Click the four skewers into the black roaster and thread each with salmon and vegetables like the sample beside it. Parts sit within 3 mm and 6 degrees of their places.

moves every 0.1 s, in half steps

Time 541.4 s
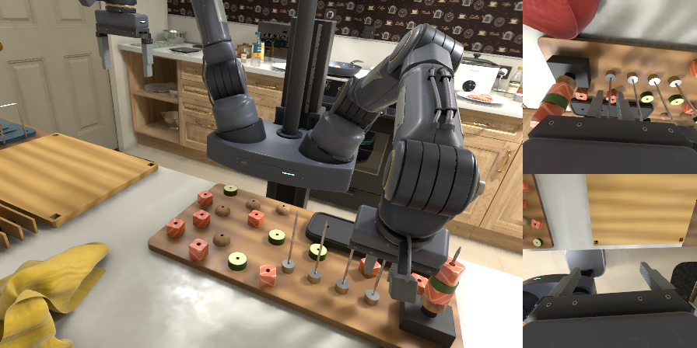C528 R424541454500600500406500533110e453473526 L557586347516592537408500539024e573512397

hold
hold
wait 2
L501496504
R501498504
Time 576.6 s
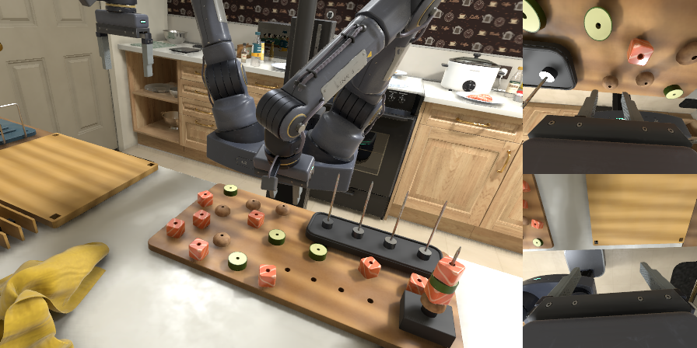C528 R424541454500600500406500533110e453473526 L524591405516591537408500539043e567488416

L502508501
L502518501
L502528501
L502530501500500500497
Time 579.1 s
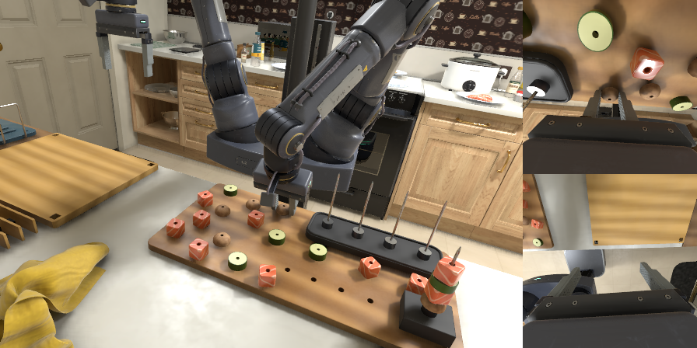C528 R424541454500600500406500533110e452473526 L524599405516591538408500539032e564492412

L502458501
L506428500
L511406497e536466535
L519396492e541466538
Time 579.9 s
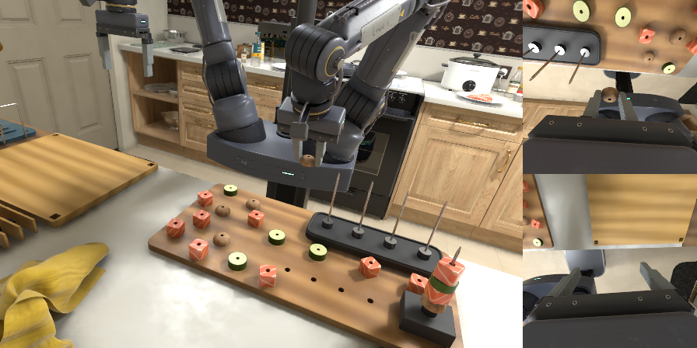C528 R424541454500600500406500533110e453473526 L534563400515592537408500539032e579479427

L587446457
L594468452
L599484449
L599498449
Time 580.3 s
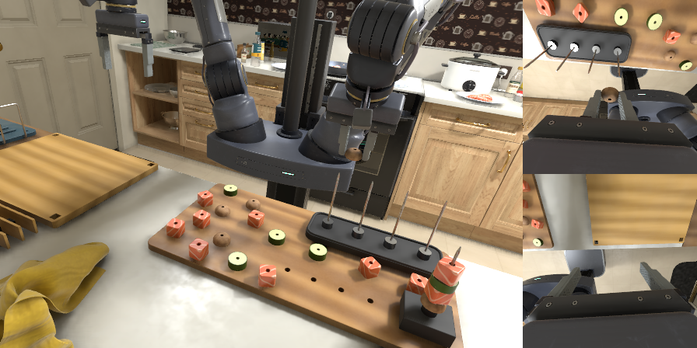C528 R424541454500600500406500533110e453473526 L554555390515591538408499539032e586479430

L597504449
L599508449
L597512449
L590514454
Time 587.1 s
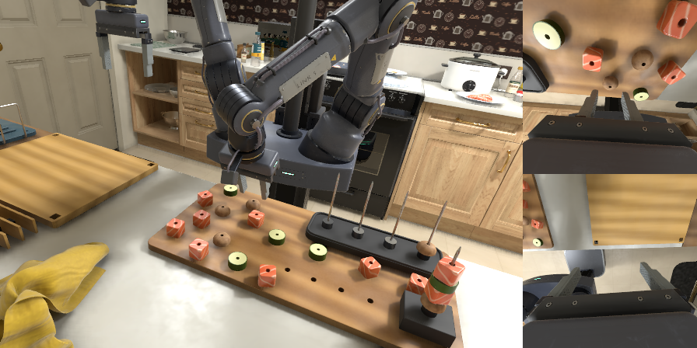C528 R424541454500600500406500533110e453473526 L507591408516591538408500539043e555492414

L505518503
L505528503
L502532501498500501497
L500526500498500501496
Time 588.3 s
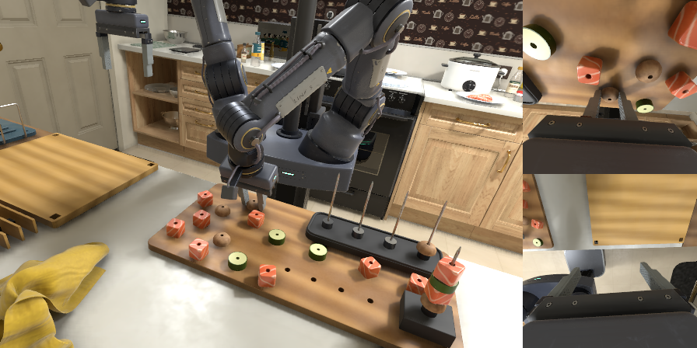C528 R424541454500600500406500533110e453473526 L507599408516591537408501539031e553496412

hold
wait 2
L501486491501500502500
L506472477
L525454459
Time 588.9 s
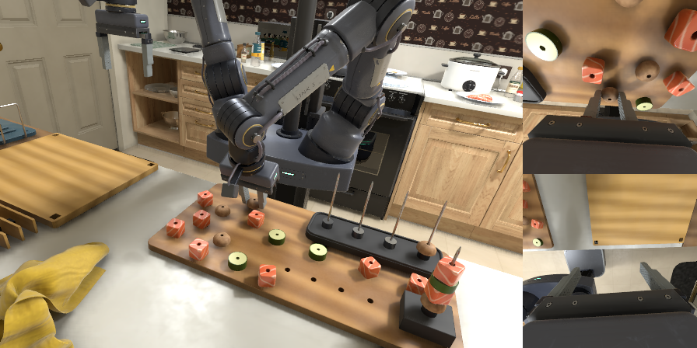C528 R424541454500600500406500533110e453473526 L508596405515591537408500539031e554495412

L549444449
L569440444
L580444446
L585450449
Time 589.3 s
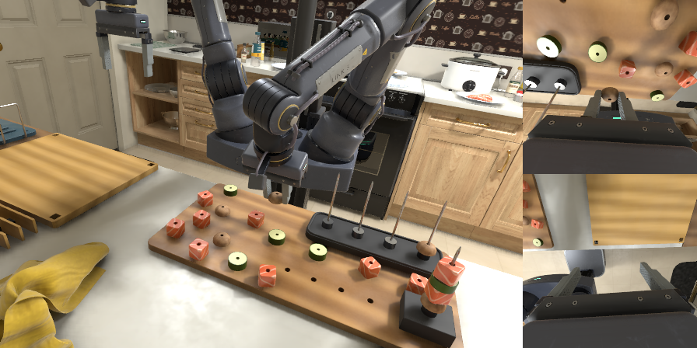C528 R424541454500600500406500533110e453473526 L521584394515591538408499539031e565490414

L590454452
L592456453
L593458455
L594458459
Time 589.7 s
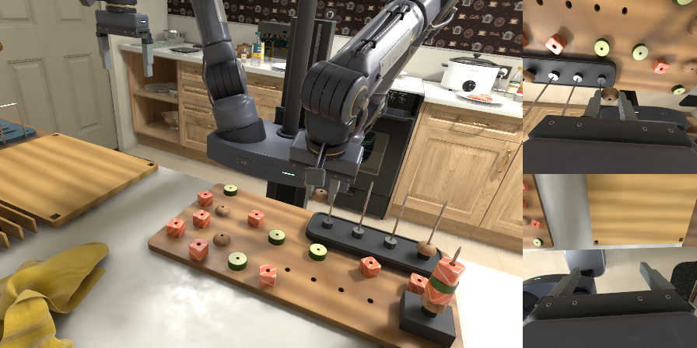C528 R424541454500600500406500533110e453473526 L540574383515591538408499539031e576487417

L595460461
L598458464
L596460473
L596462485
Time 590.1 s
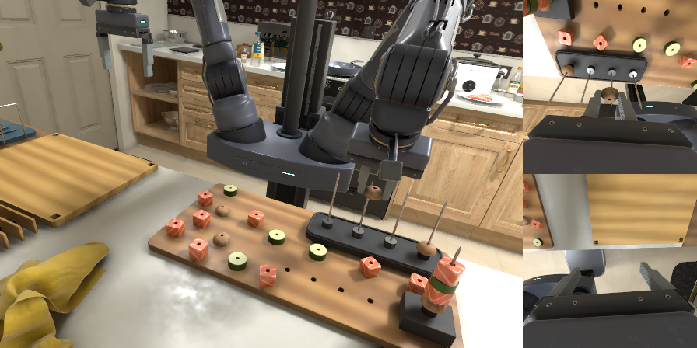C528 R424541454500600500406500533110e453473526 L561565375515591537408499539031e584485420

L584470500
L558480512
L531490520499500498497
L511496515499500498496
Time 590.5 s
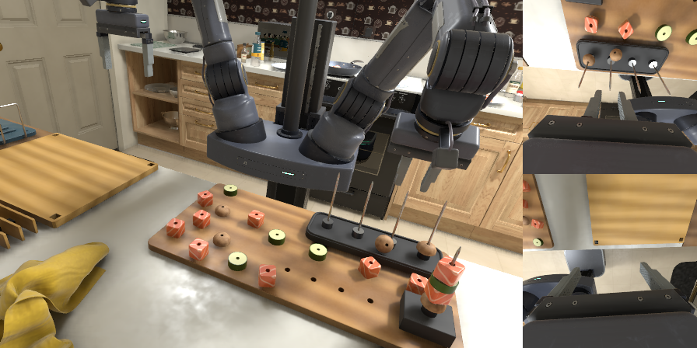C528 R424541454500600500406500533110e453473526 L574561377515591537408500539030e590482425

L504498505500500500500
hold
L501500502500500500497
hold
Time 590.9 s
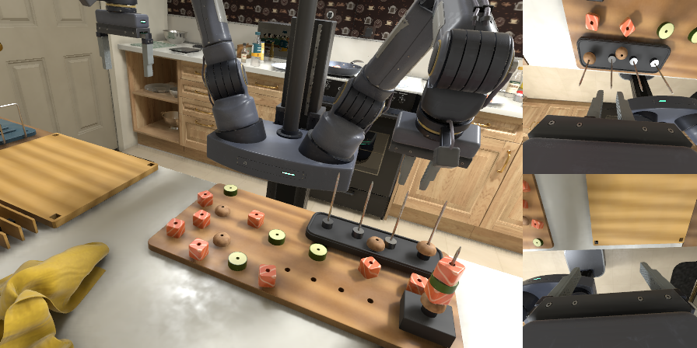C528 R424541454500600500406500533110e452473526 L575561377516591537408500539023e590482425

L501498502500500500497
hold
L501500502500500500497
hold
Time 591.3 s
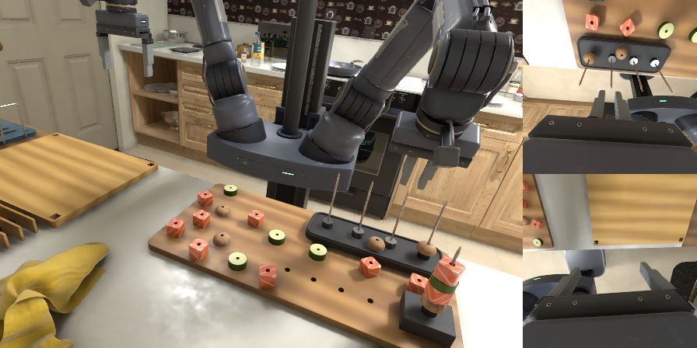C528 R424541454500600500406500533110e453473526 L575561377516591537408500539017e590482425

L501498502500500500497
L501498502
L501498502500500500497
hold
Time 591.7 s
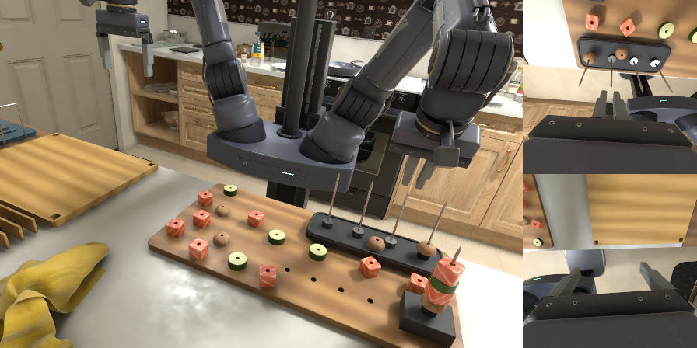C528 R424541454500600500406500533110e453473526 L575561377516591538408500539011e590482425

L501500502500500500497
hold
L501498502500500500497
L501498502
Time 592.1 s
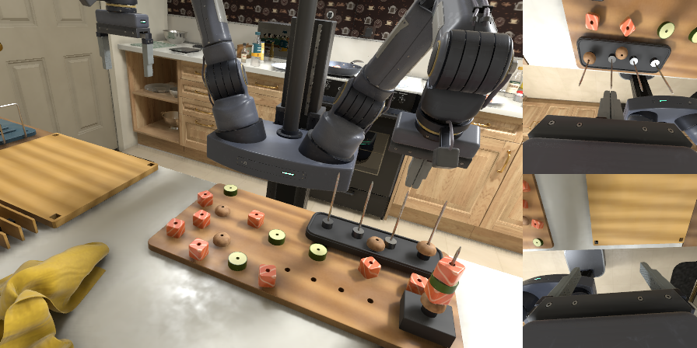C528 R424541454500600500406500533110e453473526 L575561377516591538408500539000e590482425

L501498502498500501539
L496502499498504501500
L487504498500510500500
L473514494500520500500
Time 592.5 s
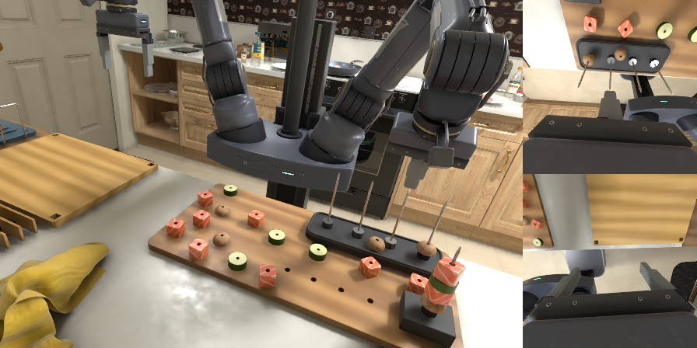C528 R424541454500600500406500533110e453473526 L573561377517591537409500542000e589482425

L464526490500530500500
L468546491500536500500
L478568496500538500500
L492584502500536500500
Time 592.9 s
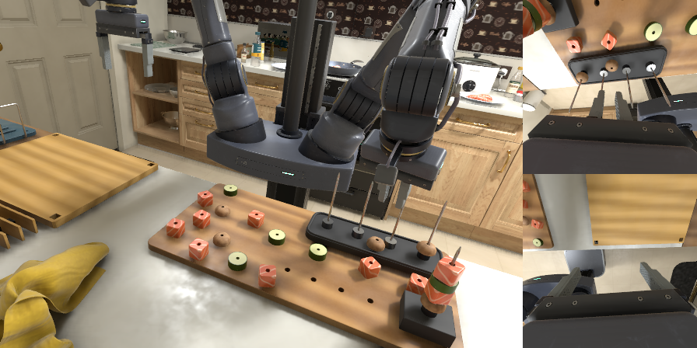C528 R424541454500600500406500533110e453473526 L567572375526591532423500564026e585486419

L506588505500528500500
L508572506498518501500
L506550505498510501500
L503524503
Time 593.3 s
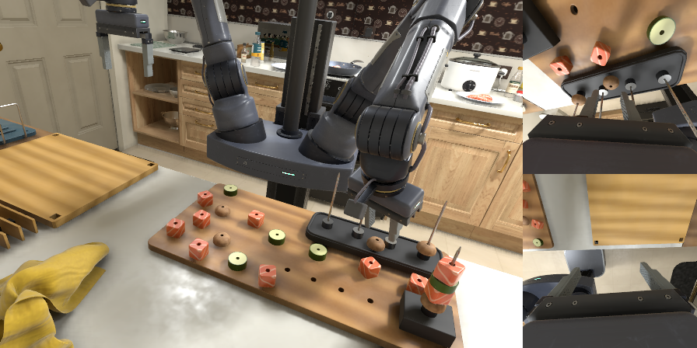C528 R424541454500600500406500533110e453473526 L568587375531591527434500575039e583490415

hold
hold
hold
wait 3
L499498502
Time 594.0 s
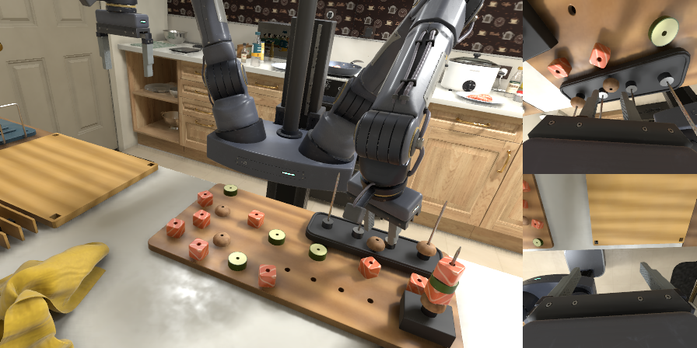C528 R424541454500600500406500533110e453473526 L568588375531591527434500575039e583490414

hold
L501498502
hold
L502500501
L502504501
L502508501
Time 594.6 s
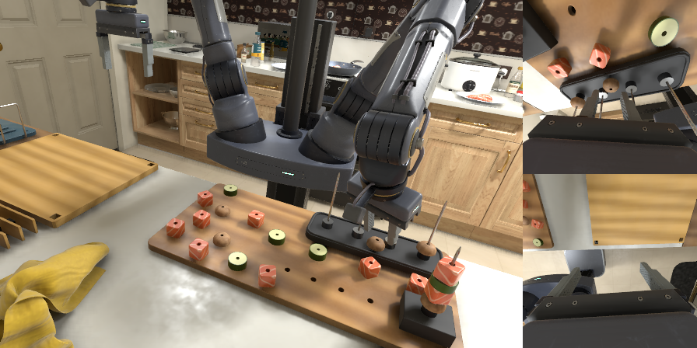C528 R424541454500600500406500533110e452473526 L568589375530591527434500575039e583490414

L502510499
L502510501
L501512502
L501512502
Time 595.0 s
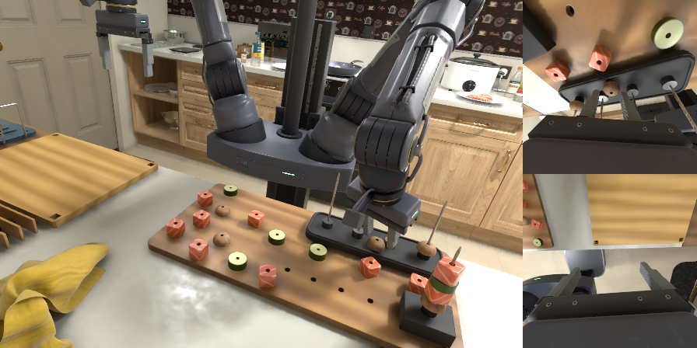C528 R424541454500600500406500533110e453473526 L568591375530591527434500575039e583491413

L501510502
L501508502
L501508502
L502508501
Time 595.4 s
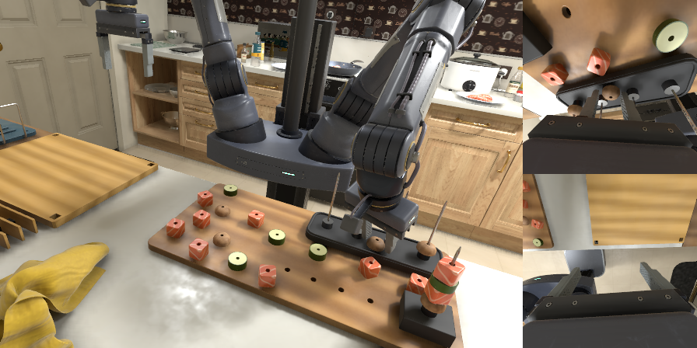C528 R424541454500600500406500533110e453473526 L568594375530591527434500575039e583492412

hold
L500502500
L500500500500500500497
L501498502
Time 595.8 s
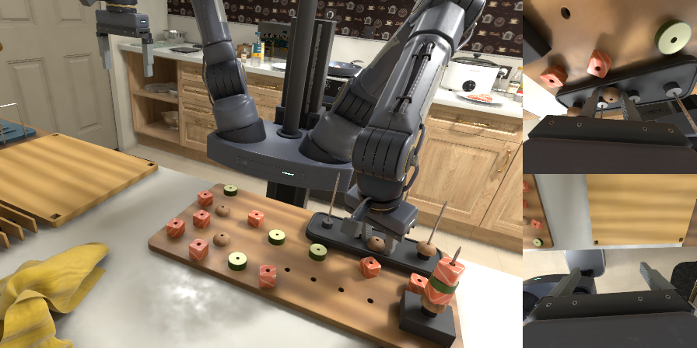C528 R424541454500600500406500533110e453473526 L568595375531591527434500575039e583492412

hold
hold
L501500502500500500497
hold
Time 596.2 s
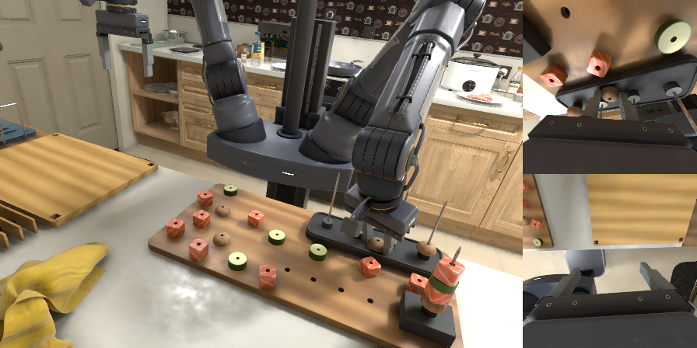C528 R424541454500600500406500533110e453473526 L568594375531591527434500575033e583492412

L500498500500500500497
hold
hold
hold
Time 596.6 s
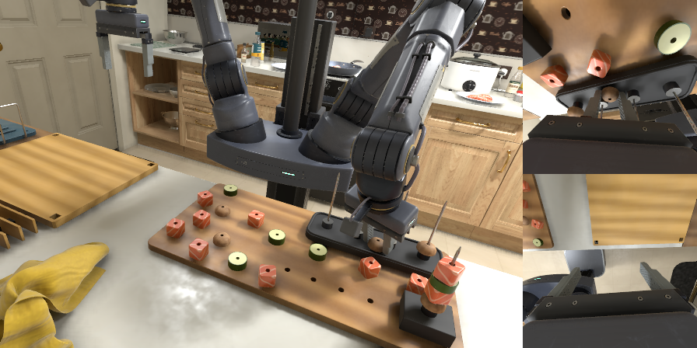C528 R424541454500600500406500533110e453473526 L568594375531591527434500575031e583492412

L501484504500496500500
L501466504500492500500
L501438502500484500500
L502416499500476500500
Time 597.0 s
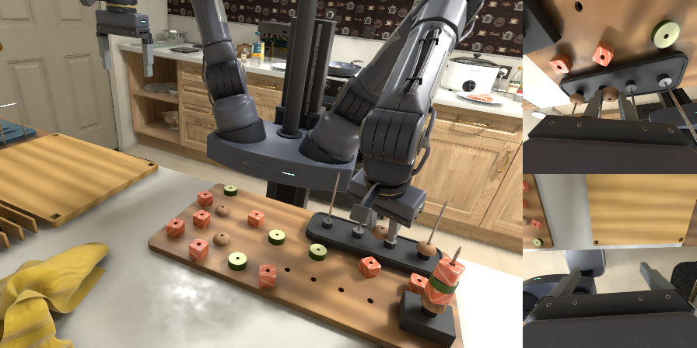C528 R424541454500600500406500533110e453473526 L568585375528591530427500569031e583490415

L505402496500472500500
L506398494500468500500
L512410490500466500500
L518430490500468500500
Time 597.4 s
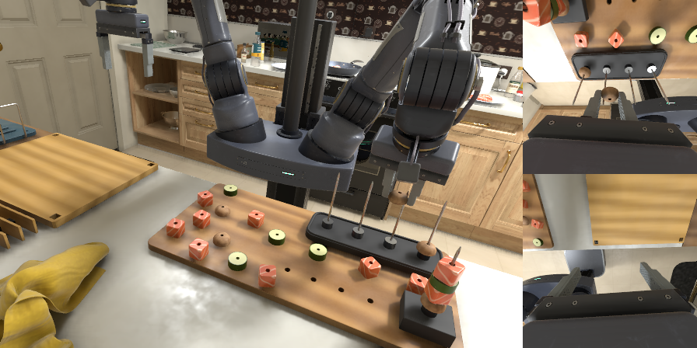C528 R424541454500600500406500533110e453473526 L570565373520591535413500549031e586485421

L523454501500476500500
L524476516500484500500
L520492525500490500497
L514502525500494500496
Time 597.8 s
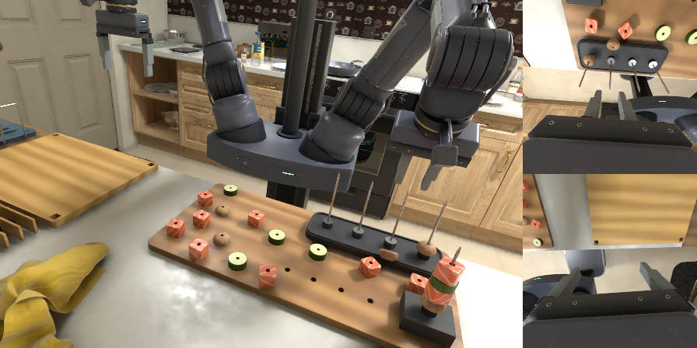C528 R424541454500600500406500533110e453473526 L574560376516592537408500539030e589482425

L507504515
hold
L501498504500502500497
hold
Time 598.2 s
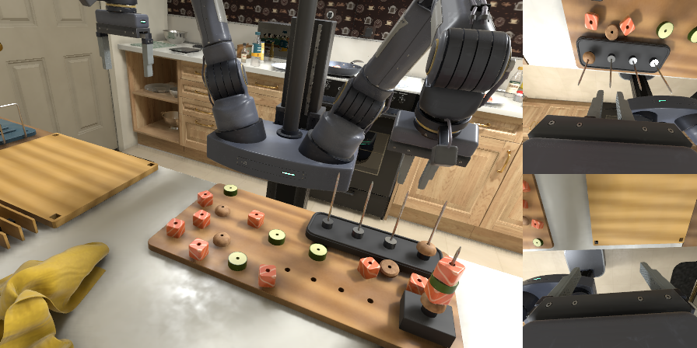C528 R424541454500600500406500533110e452473526 L574561378516591537408500539023e589482426

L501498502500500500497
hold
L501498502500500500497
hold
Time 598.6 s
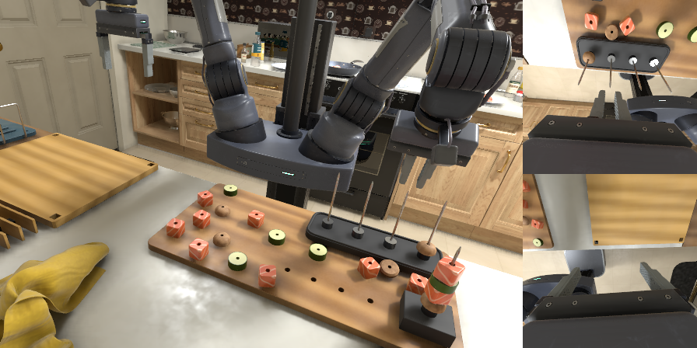C528 R424541454500600500406500533110e453473526 L574560377516591537408500539017e589482426

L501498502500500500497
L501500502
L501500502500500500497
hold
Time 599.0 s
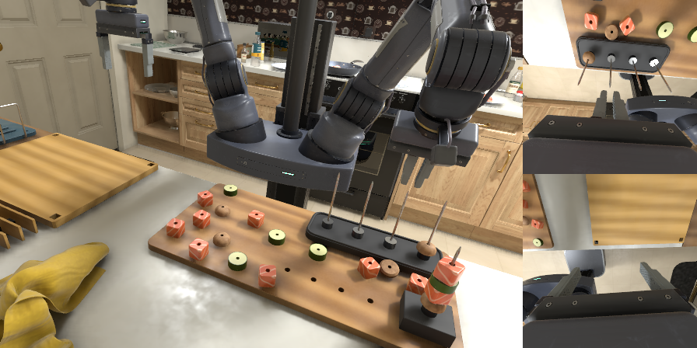C528 R424541454500600500406500533110e453473526 L574561377516591537408500539011e589482426

L501498502500500500497
hold
L501500502500500500528
L500504500500504500500
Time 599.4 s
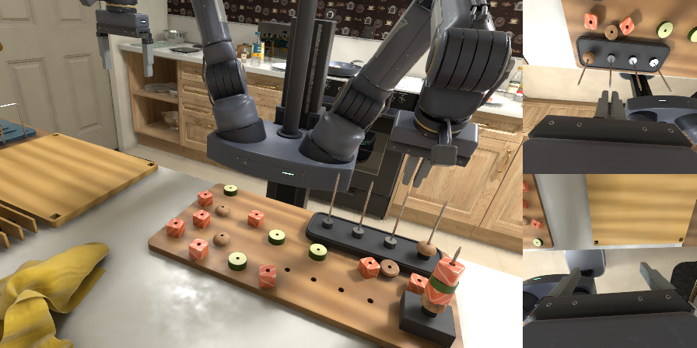C528 R424541454500600500406500533110e453473526 L574561377516591537408500539006e589482426

L494508495500510500500
L488522489500522500500
L483536480498532501500
L480544477498536501500
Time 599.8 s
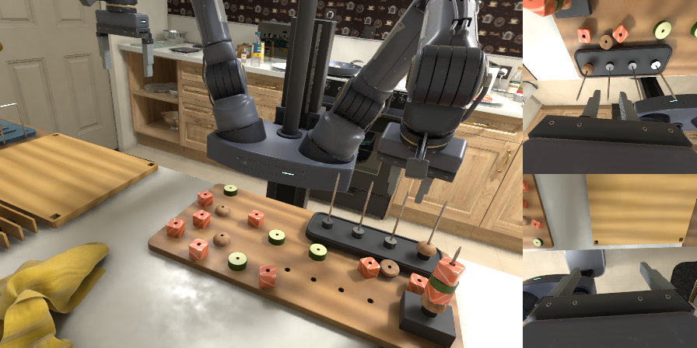C528 R424541454500600500406500533110e453473526 L572567374522591534417500555034e587484422

L478546475500538500500
L476550476500538500500
L478550475500538500500
L478550475500540500500
